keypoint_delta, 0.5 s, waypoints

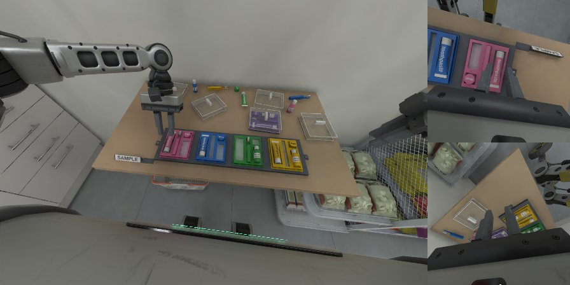R 413 293 208, -15 98 9, -53 0 -85, 24. L -157 371 289, -6 88 -47, -99 0 11, 26. Base. Head 7 56. Camera 430, 0 83 55, 100 0 0

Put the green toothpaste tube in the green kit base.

R500500500 L499470492499500499499500499 B500500500
